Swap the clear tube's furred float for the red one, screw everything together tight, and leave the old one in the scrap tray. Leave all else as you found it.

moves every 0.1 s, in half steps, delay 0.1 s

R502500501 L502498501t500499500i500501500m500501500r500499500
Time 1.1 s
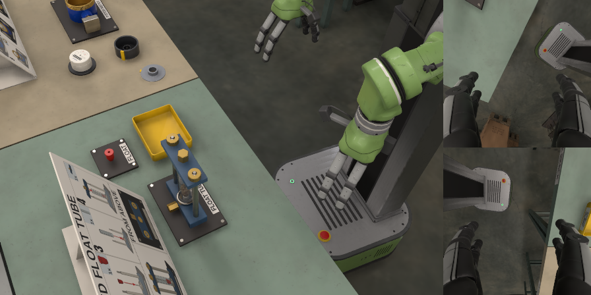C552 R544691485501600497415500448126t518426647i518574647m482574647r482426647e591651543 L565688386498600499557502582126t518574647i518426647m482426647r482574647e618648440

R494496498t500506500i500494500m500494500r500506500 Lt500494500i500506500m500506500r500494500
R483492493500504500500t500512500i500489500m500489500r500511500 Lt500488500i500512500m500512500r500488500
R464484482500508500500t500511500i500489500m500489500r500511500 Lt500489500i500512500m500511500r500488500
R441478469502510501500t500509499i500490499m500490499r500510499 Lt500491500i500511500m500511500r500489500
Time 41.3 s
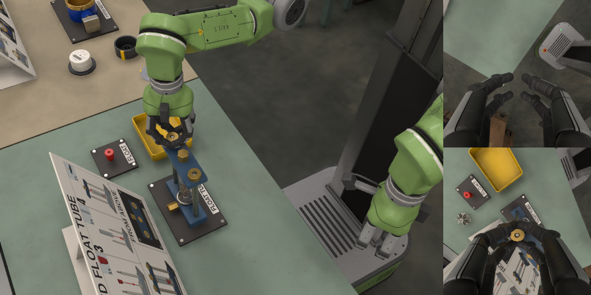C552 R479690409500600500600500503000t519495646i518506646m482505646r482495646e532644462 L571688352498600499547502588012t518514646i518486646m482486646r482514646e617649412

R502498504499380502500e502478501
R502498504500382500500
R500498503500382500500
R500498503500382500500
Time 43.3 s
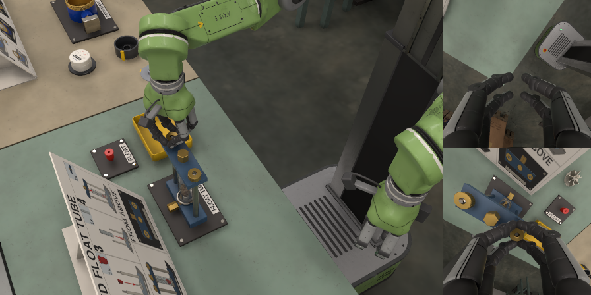C552 R479690409500600501412499547000t519493646i518506646m482507646r482493646e533633463 L571688352498600499547502588012t518514646i518486646m482486646r482514646e617648412

R500498503500616500500
R502500501500618500500i500502500
R502498501500620500500
R503498502500618500500
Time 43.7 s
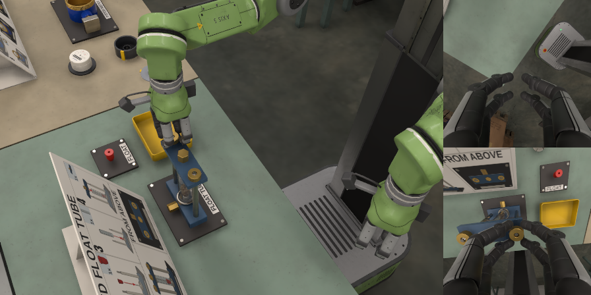C552 R479690409500600500471500596011t519486647i518513647m482513647r482487647e533637463 L571688352498600499547502588012t518514646i518486646m482486646r482514646e617648412

R502498504500618500500
R502500504500618500500
R500498503500618500500
R502498501500618500500
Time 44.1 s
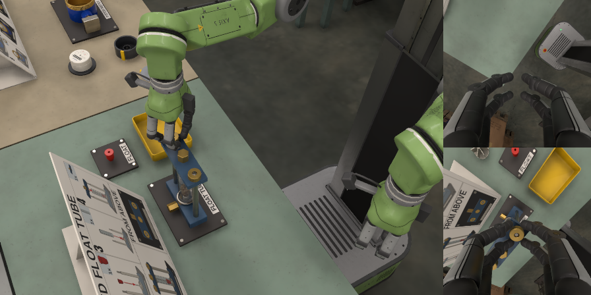C552 R479690409501600500551500586012t519486647i518514647m482514647r482487647e533640463 L571688352498600499547502588012t518514646i518486646m482486646r482514646e617648412

R502498501500618500500
R502500501500618500500
R500498503500618500500
R500498503500618500500
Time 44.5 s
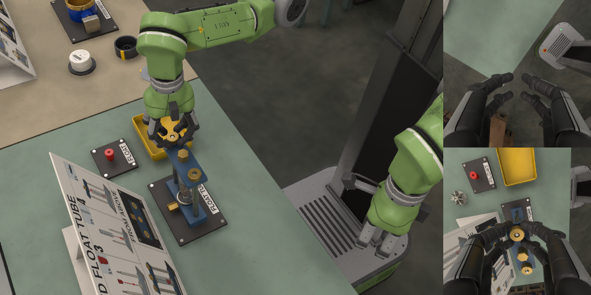C552 R479690409500600500598500520012t519486647i518514647m482514647r482487647e532643463 L571688352498600499547502588012t518514646i518486646m482486646r482514646e617648412

R502500504500618500500
R502498501500618500500
R502498501500618500500
R500498503500618500500
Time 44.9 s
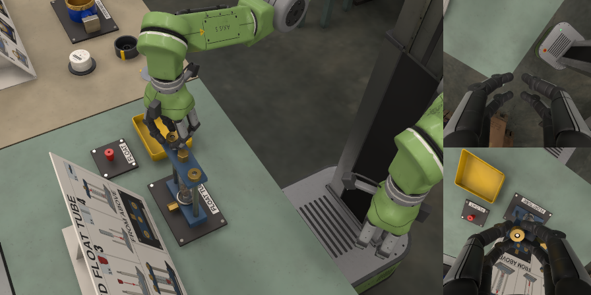C552 R479690409500600500580500440012t519486647i518514647m482514647r482487647e532646462 L571688352498600499547502588012t518514646i518486646m482486646r482514646e617648412

R502500504500618500500
R502498504500618500500
R502498501500618500500
R502498501500618500500
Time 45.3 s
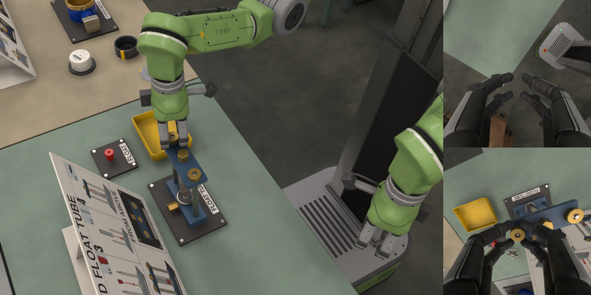C552 R479690409499600500509500400012t519486647i518514647m482514647r482487647e532648462 L571688352498600499547502588012t518514646i518486646m482486646r482514646e617648412

R500500503500618500500
R500498503498620499500
R500498503499618502500
R502498504500618500500
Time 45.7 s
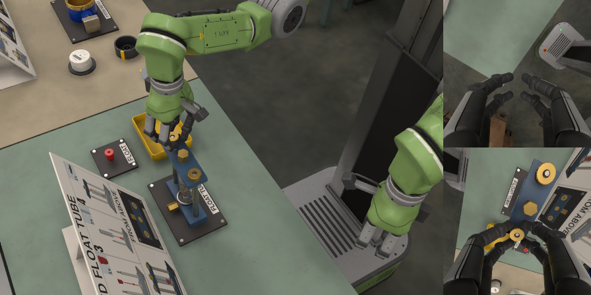C552 R479690409500600500432500427012t519486647i518514647m482514647r482487647e531649461 L571688352498600499547502588012t518514646i518486646m482486646r482514646e617648412

R503498502500618500500
R500496503500594500500
R502498504500548500500
hold
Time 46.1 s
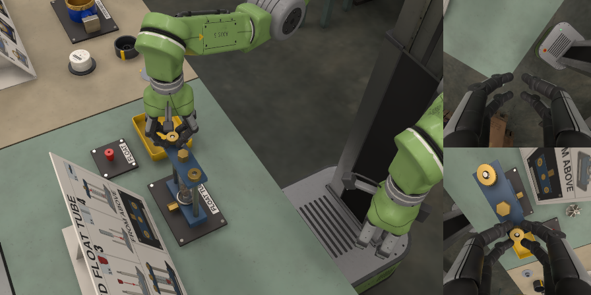C552 R479690409500600501400500496012t519486647i518514647m482514647r482487647e531650461 L571688352498600499547502588012t518514646i518486646m482486646r482514646e617648412

hold
hold
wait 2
R503500502
hold
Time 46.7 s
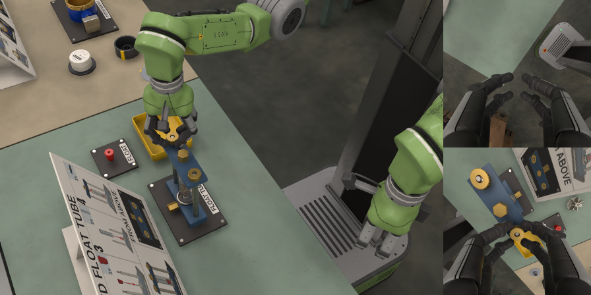C552 R479690409500600501400500502012t519486647i518514647m482514647r482487647e531650461 L571688352498600499547502588012t518514646i518486646m482486646r482514646e617648412

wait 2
Rt500506500i500495500m500495500r500506500
hold
Rt500506500i500495500m500494500r500506500
Rt500505500i500494500m500494500r500506500
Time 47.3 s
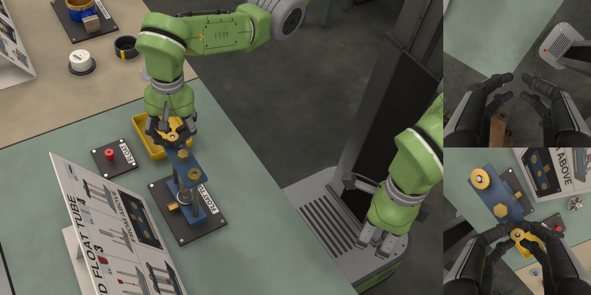C552 R479690409500600501400500501004t519491647i518511647m482511647r482490647e531650461 L571688352498600499547502588012t518514646i518486646m482486646r482514646e617648412

R502498501499496502500t500501499i500498499m500498499r500502499
R500496503499490502500t500502499i500496498m500497498r500504498
R500498503500464500500
R500498503500424500500t500504499i500495498m500495498r500505498
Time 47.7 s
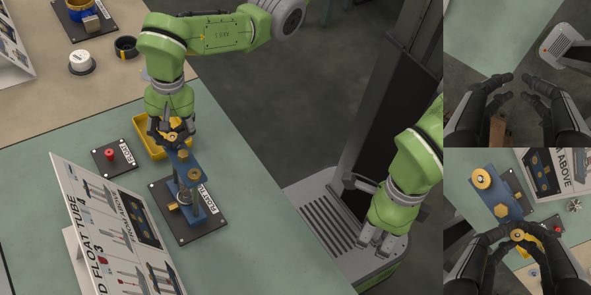C552 R479690409500600500400500498000t519493647i518508647m482508647r482493647e531650461 L571688352498600499547502588012t518514646i518486646m482486646r482514646e617648412

R500498503500396500500
R500496503500386500500
R502498504500384500500m500496499
R503498502500384500500
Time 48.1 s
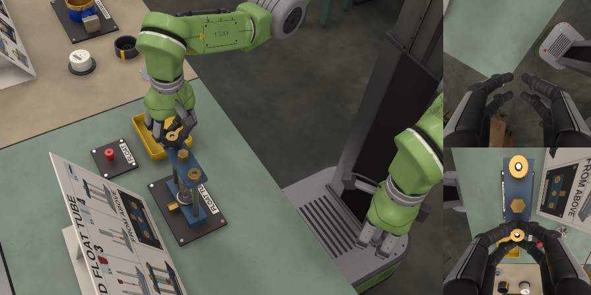C552 R479690409500600500415500447000t519494647i518508646m482507646r482494647e531649461 L571688352498600499547502588012t518514646i518486646m482486646r482514646e617648412

R502498504500384500500
R500498503500384500500
R500498503500384500500 L497498505500508500500
R502498501500386500500 L490496508500524500500
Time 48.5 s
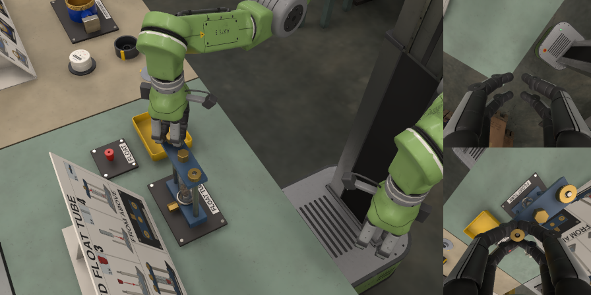C552 R479690409500600500491500400000t519494647i518508646m482507647r482494647e532648462 L571688352498600499547502588012t518514646i518486646m482486646r482514646e617648412

R502498501500384500500 L476494513498550499500e492498494
R503498502500384500500 L465492519498576499500e489496492
R500498503500384500500 L455490522497592500500
R502498504500386500500 L452490523497596500500
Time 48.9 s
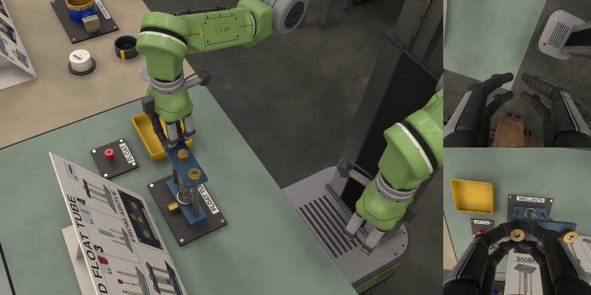C552 R479690409500600500558500419000t519494647i518508646m482507647r482494647e532647462 L568688354498600499567502574012t518514646i518486646m482486646r482514646e616648411

R502498504500386500500 L452490523497598500500e481492489
R502498504500384500500 L455488522498600499500e478496487
R502498501500384500500i500496499 L455488522500598500500e476498486
R502498501500384500500 L452488523500598500500e475492487
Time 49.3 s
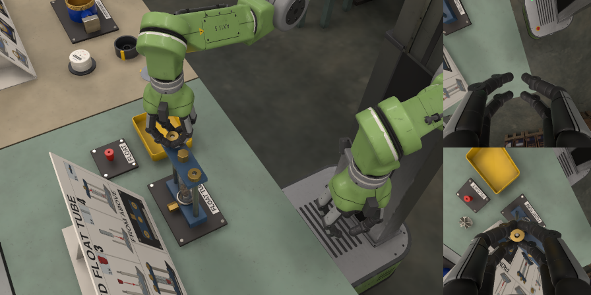C552 R479690409500600500600500496000t519494647i518507646m482507647r482494647e532644462 L557686359498600499600502506012t518514646i518486646m482486646r482514646e612646409

R502498504500386500500 L452490523498598499500e474494489
R502496504498384499500 L452490523497600500500e472492491
R500496503498384499500 L454490524499600502500e472494491
R500498503499384502500 L454490524500598500500e471490489
